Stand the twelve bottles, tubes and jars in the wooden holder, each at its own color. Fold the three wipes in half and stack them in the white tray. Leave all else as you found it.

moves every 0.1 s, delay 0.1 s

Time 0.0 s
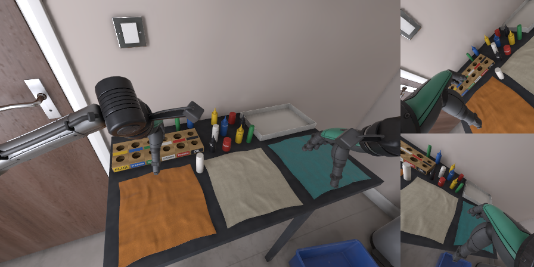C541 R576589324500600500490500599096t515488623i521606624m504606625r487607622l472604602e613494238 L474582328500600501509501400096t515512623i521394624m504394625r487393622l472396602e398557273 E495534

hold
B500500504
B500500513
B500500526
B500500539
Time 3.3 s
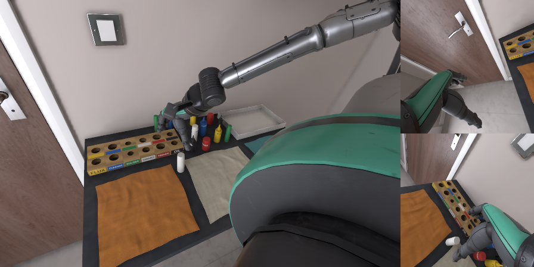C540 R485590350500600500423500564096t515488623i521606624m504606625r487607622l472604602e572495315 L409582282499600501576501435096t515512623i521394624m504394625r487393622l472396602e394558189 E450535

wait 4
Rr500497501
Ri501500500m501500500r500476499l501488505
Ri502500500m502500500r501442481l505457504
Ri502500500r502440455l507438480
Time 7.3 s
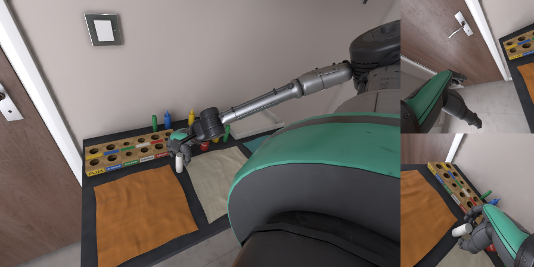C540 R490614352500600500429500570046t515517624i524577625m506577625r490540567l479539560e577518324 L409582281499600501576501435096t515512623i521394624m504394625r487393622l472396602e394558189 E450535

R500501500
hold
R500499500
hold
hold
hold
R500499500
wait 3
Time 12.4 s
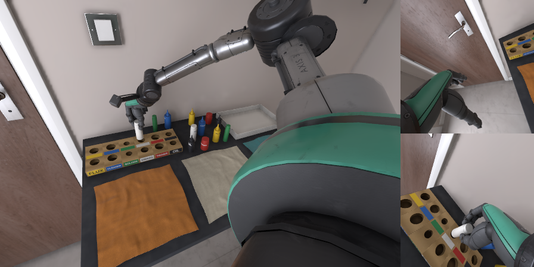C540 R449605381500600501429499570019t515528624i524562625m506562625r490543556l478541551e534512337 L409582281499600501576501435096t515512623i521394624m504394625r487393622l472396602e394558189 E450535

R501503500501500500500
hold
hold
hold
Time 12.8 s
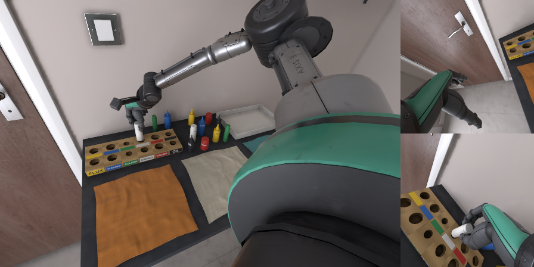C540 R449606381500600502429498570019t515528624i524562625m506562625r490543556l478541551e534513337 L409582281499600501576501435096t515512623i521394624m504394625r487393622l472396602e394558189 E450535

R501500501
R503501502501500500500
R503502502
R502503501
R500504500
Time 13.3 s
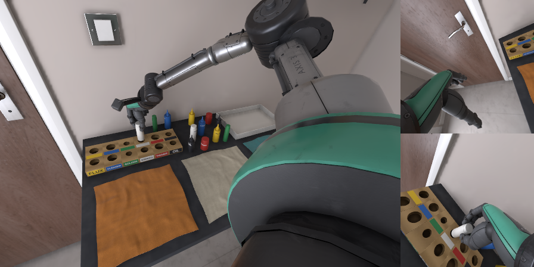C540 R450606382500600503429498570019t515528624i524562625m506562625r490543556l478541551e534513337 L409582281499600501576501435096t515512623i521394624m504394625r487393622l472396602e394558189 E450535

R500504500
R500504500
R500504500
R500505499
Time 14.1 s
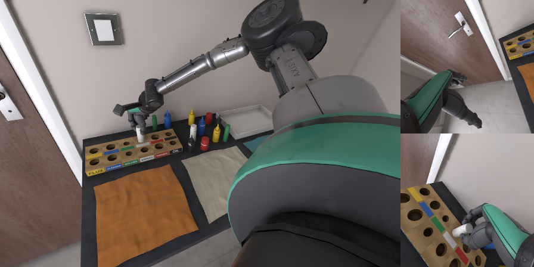C540 R450611382500600503429498570019t515528624i524562625m506562625r490543556l478541551e533515338 L409582281499600501576501435096t515512623i521394624m504394625r487393622l472396602e394558189 E450535

R500505500
R500505500
R500505500
R500500500
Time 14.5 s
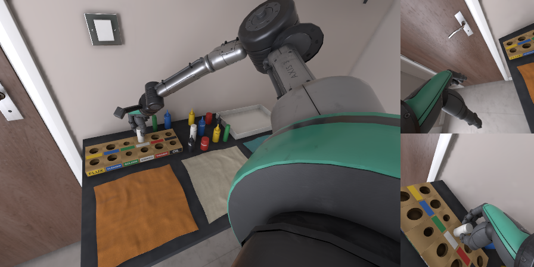C539 R450613382500600503429498570019t515528624i524562625m506562625r490543556l478541551e532516338 L409582281499600501576501435096t515512623i521394624m504394625r487393622l472396602e394558189 E450535

R500499499
hold
hold
hold
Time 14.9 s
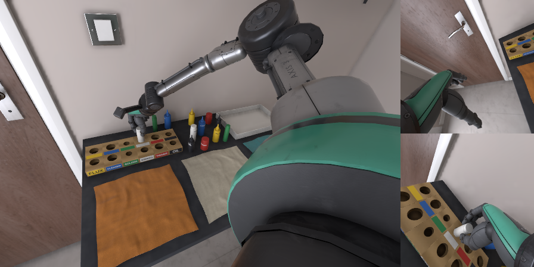C540 R450612382500600503429498570019t515528624i524562625m506562625r490543556l478541551e532516338 L409582281499600501576501435096t515512623i521394624m504394625r487393622l472396602e394558189 E450535

hold
Rt501510498i499496499
Rt500504499i500498499m500498499
Rt500499500i500501500m500501500
hold
Rt500499500i500502500m500502500
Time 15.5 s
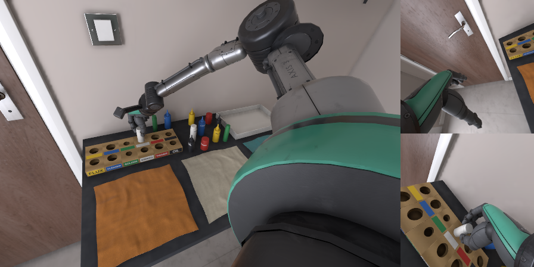C540 R450612382500600503429498570022t515527624i524563625m506563625r490543556l478541551e532516338 L409582281499600501576501435096t515512623i521394624m504394625r487393622l472396602e394558189 E450535

Rt500498500i500502500m500502500
Rt500496500i500504500m500504500
Rt500495500i500506500m500506500r500500503l500500503
Rt500498500i500506500r500499504l500499503
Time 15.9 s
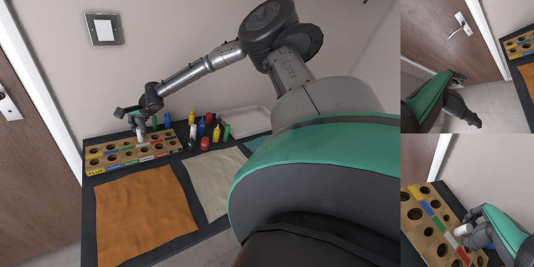C540 R450612382500600503429498570030t515523624i524567625m506568625r490543556l478541551e532516338 L409582281499600501576501435096t515512623i521394624m504394625r487393622l472396602e394558189 E450535

Rt500499500m500504500r500498507l501498506
Rr500499504l500499503
Rr500501504l500500503
Rr500500502l500500502
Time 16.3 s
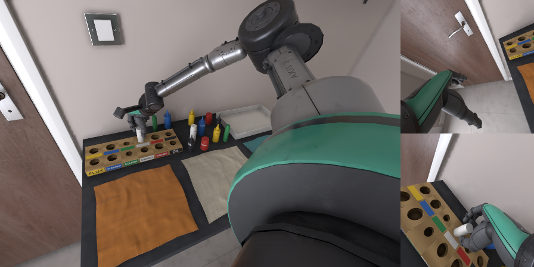C540 R450612382500600503429498570035t515522624i524571625m506572625r490541563l478540556e532516338 L409582281499600501576501435096t515512623i521394624m504394625r487393622l472396602e394558189 E450535

Rr500500502
hold
Rr500499501l501500501
R500496500r500499501
R500491500r500499501l500500501
R501482500
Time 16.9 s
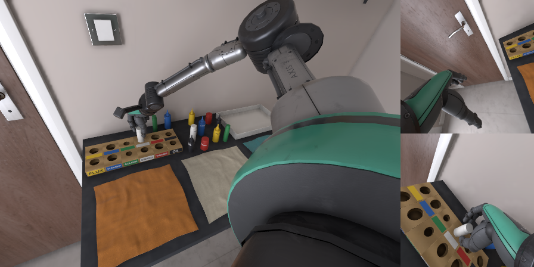C540 R450611382500600503429498570035t515522624i524571625m506572625r490540565l479540559e533515338 L409582281499600501576501435096t515512623i521394624m504394625r487393622l472396602e394558189 E450535

R501473500
R501471503500504500500
R503476507500511501500
R504485510500516501500
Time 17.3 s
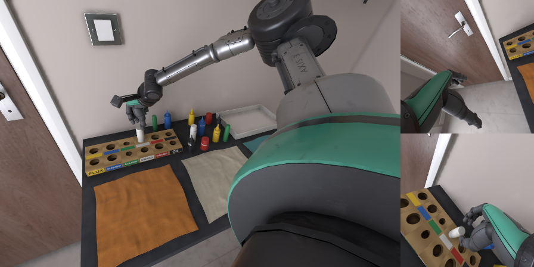C540 R450601383500600503432498573035t515522624i524571625m506572625r490540566l478540559e536511336 L409582281499600501576501435096t515512623i521394624m504394625r487393622l472396602e394558189 E450535

R505493512500518501500
R505498513500518501500
R505500513500519501500
R505500512500519501500
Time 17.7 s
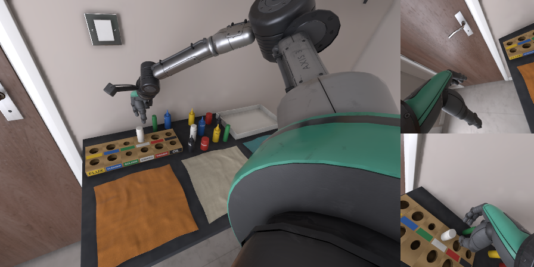C540 R452599388499600503453497588035t515522624i524571625m506572625r490540566l478540559e533510336 L409582281499600501576501435096t515512623i521394624m504394625r487393622l472396602e394558189 E450535

R505500512500519501500
R505500512500518501500
R505499512500518501500
R505499512500519501500
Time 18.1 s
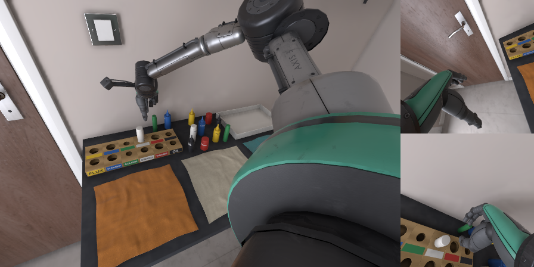C540 R454599393498600503479497598035t515522624i524571625m506572625r490540566l478540559e528510336 L409582281499600501576501435096t515512623i521394624m504394625r487393622l472396602e394558189 E450535

R505500512500519501500
R505500512501518501500e490509502
R505500512501518501500e490510502
R506499512500519501500e488509501
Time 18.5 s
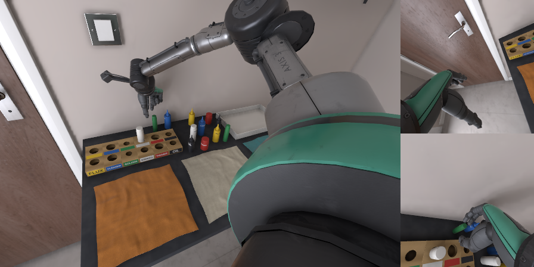C540 R457599399498600504510496599035t515522624i524571625m506572625r490540566l478540559e524513336 L409582281499600501576501435096t515512623i521394624m504394625r487393622l472396602e394558189 E450535

R505499512500519501500
R504504511500516500500
R503511509500513500500
R502514505500508500500
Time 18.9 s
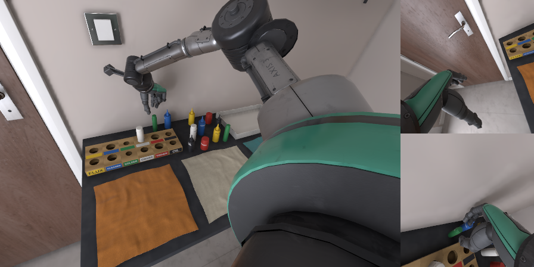C540 R459601404498600504533497594035t515522624i524571625m506572625r490540566l478540559e517517336 L409582281499600501576501436096t515512623i521394624m504394625r487393622l472396602e394558189 E450535

R502513502
R501507500
R501503500
hold
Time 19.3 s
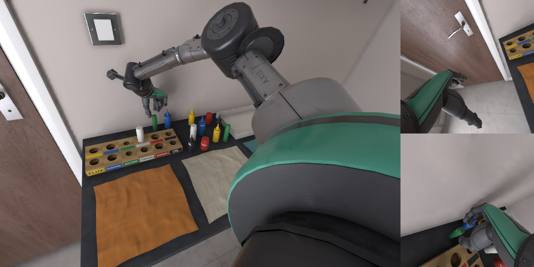C540 R459604404498600504536497593035t515522624i524571625m506572625r490540566l478540559e516519336 L409582281499600501576501435096t515512623i521394624m504394625r487393622l472396602e394558189 E450535

hold
R499504500
R499509500t500501500
R500514500500501501500t500506500i499498500m500498500r500500499l501500499
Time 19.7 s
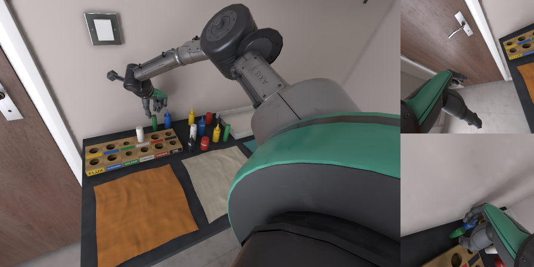C540 R459606404498600504536497593034t515522624i524571625m506572625r490540566l478540559e515521336 L409582281499600501576501435096t515512623i521394624m504394625r487393622l472396602e394558189 E450535

R500516501t500500501i499500500m500501500r500500501l501500500
R500514501t500504500i500498500m500498500r500501500
R500511500t500499500r500500501
R500506500t500504499i500499500m500499500
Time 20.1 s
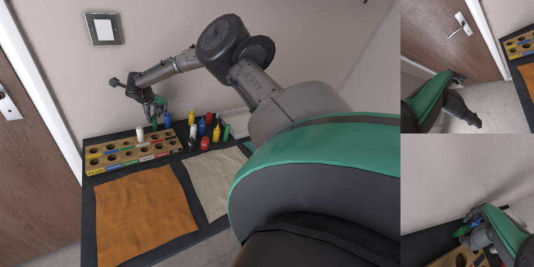C540 R459613405497600504537497593029t515525624i524569625m506570625r490540566l479540559e513524336 L409582281499600501576501435096t515512623i521394624m504394625r487393622l472396602e394558189 E450535

Rt500499500i500499500m500499500
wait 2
Rt500504500i500496500m500496500
hold
Ri500496500m500496500
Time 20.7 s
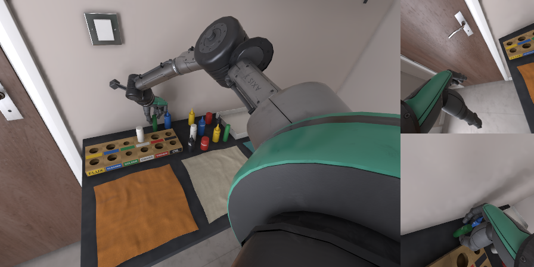C540 R459613405497600504537497593025t515527624i524567625m506567625r490540566l479539559e513524337 L409582281499600501576501435096t515512623i521394624m504394625r487393622l472396602e394558189 E450535

Rt500504500i500496500m500496500
Ri500496500m500496500
Rt500503500i500496500m500496500
Ri500496500m500498500
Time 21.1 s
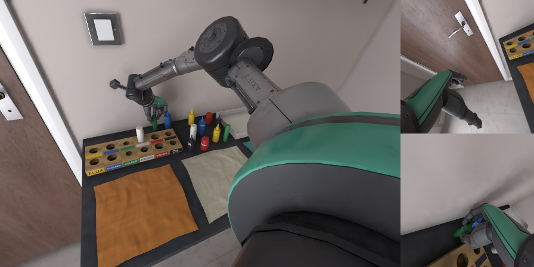C540 R459613405497600504537497593017t515531624i524562625m506563625r490540566l479539559e513524337 L409582281499600501576501435096t515512623i521394624m504394625r487393622l472396602e394558189 E450535

Rt500499500i500496500m500501500
Ri500495500
Rt500503499i500500499m500498499
Rt501509498i499499499m500496499r500500498l500500499
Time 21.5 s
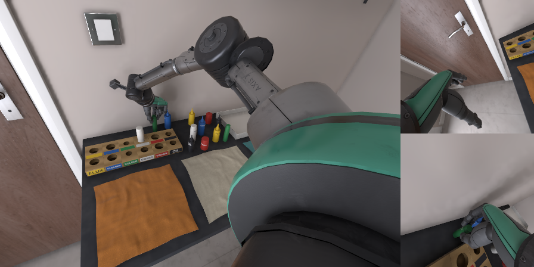C540 R459613405497600504537497593016t515530624i524558626m506563625r490540566l479539559e513524337 L409582281499600501576501435096t515512623i521394624m504394625r487393622l472396602e394558189 E450535

Rt500508498i499500499r500500497l500500497
Rt500505499
Rt500505499i500498500m500495499r500500497
Rm500495498r500500497l500500498
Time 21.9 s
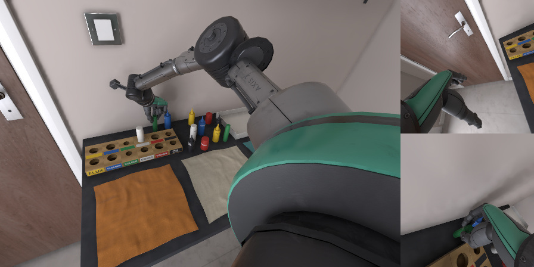C540 R459613405497600504537497593013t515533624i523558625m506563625r490540563l479540557e513524337 L409582281499600501576501435096t515512623i521394624m504394625r487393622l472396602e394558189 E450535

Rt500507498r500500497l500501498
Rt500508498i500497499m499494498r500500497l501501498
R500497500r500500497l501501498
R500493499t500508498l500501498
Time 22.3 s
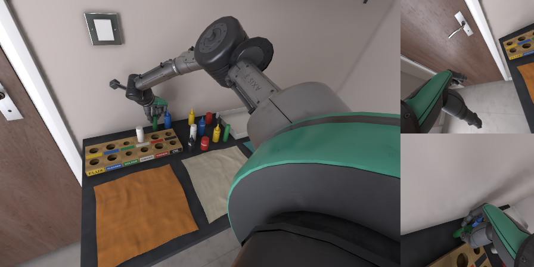C540 R459613405497600504537497593012t516533624i524557625m506562625r490540560l479540554e513524336 L409582281499600501576501435096t515512623i521394624m504394625r487393622l472396602e394558189 E450535

R500485499t500509498r500501498l500500498
R501477500l500500498
R500467500i499498499m500493497r499501499l500501498
R500460500r499501499
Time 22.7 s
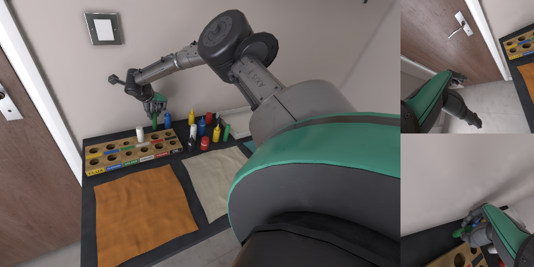C540 R459606405497600504537497593011t516533624i524557625m506562626r491541557l479541552e516519336 L409582281499600501576501435096t515512623i521394624m504394625r487393622l472396602e394558189 E450535

R498459496
R493463490499499499500r500501499
R485473481499497499500t499510497r500502499e502489497
R477486472500496499500e495495498
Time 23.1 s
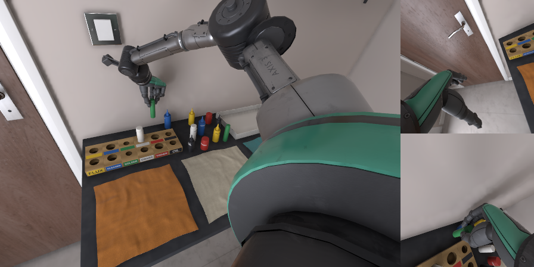C540 R457590402497600504536497593011t516533624i523557624m506562625r490542556l478542551e518512335 L409582281499600501576501435096t515512623i521394624m504394625r487393622l472396602e394558189 E450535

R473497466500496498500i500497499e491499497
R472500464500496498500e487503498
R472501465500496498500m500492497e486502496
R472500465500496499500e487506498
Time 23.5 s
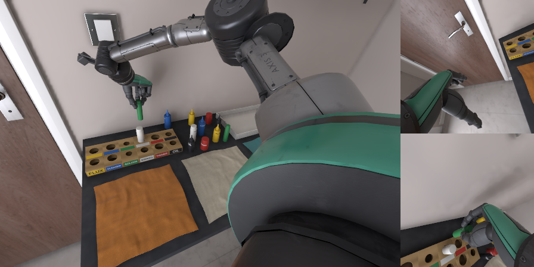C540 R444588386500600504529496596011t515533624i524556624m506562625r490543556l478542551e514512334 L409582281499600501576501436096t515512623i521394624m504394625r487393622l472396602e394558189 E450535

R476508469499496499500e488514501
R484523478499497499500e491524504 Le500499500
R492532488e492525504
R498522495500499500500e498515503
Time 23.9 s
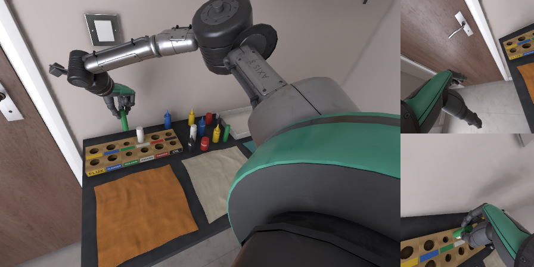C539 R437596377502600504525496597011t515533624i524556624m506562626r490543556l478542551e509521335 L409582281499600501576501435096t515512623i521394624m504394625r487393622l472396602e394558189 E450535

R499507499
hold
hold
hold
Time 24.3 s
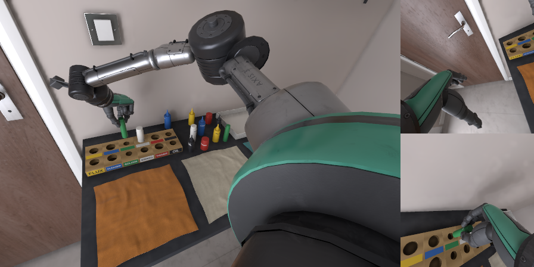C540 R437598376501600504524496597011t515533624i524556624m506562626r490543556l478542551e509522335 L409582281499600501576501436096t515512623i521394624m504394625r487393622l472396602e394558189 E450535

hold
hold
R501500500
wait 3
R501500500500498500500
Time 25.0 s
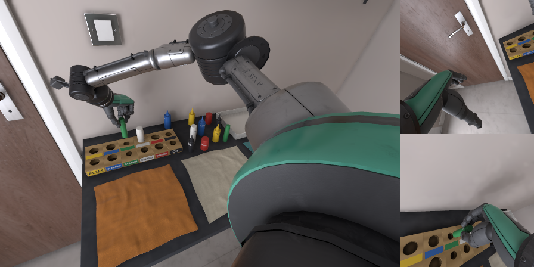C540 R437598376501600504524496597011t515533624i524556624m506562626r490543556l478542551e510522335 L409582281499600501576501435096t515512623i521394624m504394625r487393622l472396602e394558189 E450535

R501501500500496500500
R500502499500492500500
R500504499500487500500
R500505499500484500500
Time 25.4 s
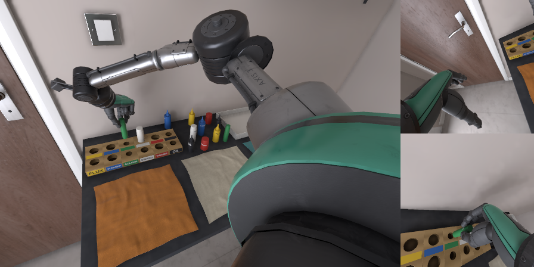C540 R437599376501600504510496599011t515533624i524556624m506562626r490543556l478542551e513522336 L409582281499600501576501435096t515512623i521394624m504394625r487393622l472396602e394558189 E450535

R500505499500482500500
R500506499500481500500
R500506499500481500500
R500506499500481500500
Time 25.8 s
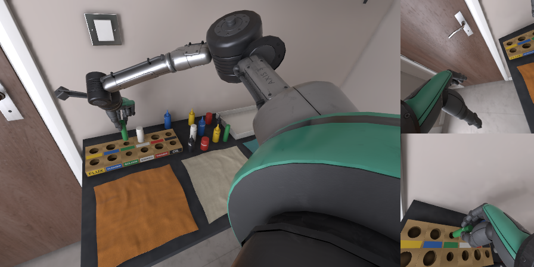C540 R437602376500600504486496599011t515533624i524556624m506562626r490543556l478542551e519521338 L409582281499600501576501435096t515512623i521394624m504394625r487393622l472396602e394558189 E450535

R501506499500481500500e514498503
R501505499500483500500e510494501 Le500500500
R500503499500486500500i499499500m500492496
R500503500500490500500
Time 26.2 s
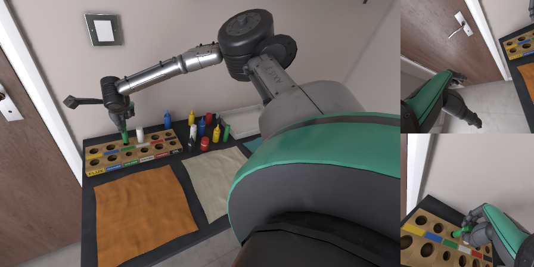C540 R437604375500600504462496592011t515533624i524556624m506562625r490543556l478542551e523520338 L409582281499600501576501436096t515512623i521394624m504394625r487393622l472396602e394558189 E450535

R500501500500494500500
R500500500500497500500
hold
hold
